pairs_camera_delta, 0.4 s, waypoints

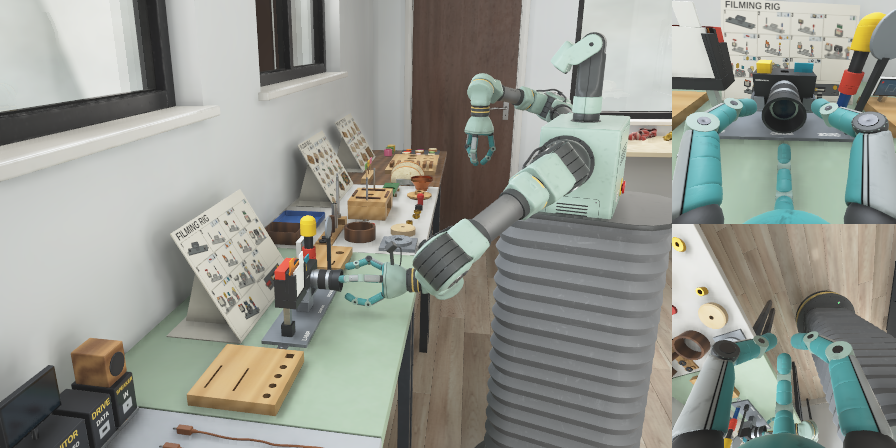R 476 -213 1944, 2 95 30, 49 25 -83, 19, tips 0 -18 146, 15 9 147, -15 9 146. L 32 143 1459, -97 3 24, 14 -76 64, 70, tips 0 43 147, 37 -22 147, -37 -21 146. Base. Camera 670, -2 -95 -30

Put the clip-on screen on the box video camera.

R: position x=+0 y=+0 z=+0 grip=+1 thumb thumb_x=+0 thumb_y=+0 thumb_z=+0 index index_x=+0 index_y=+0 index_z=+0 middle middle_x=-1 middle_y=+0 middle_z=+0 | L: position x=+25 y=+2 z=-11 rotation rx=+7.9 ry=+2.8 rz=-31.2 grip=+1 thumb thumb_x=+0 thumb_y=+0 thumb_z=+0 index index_x=+0 index_y=+0 index_z=+0 middle middle_x=+0 middle_y=+0 middle_z=+0 | base forward=+0 left=+0 turn_left=+0.0
